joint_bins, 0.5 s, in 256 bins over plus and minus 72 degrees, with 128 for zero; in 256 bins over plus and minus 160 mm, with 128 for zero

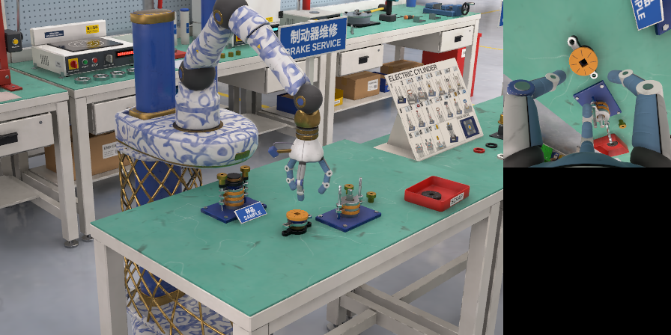R joints 20 43 22 93 -20 47 -109, 564 -44 114, 0 0 -100, -48 88 0, 71, tips 0 -44 146, 37 22 146, -38 22 146. Torso joints 579. Base. Camera 1769 -1375 848, -68 64 -35, 68 73 1

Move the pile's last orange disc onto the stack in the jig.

129 133 123 130 129 121 123 129 128 128 128 128 128 128 128 128 128 128 128 128 128
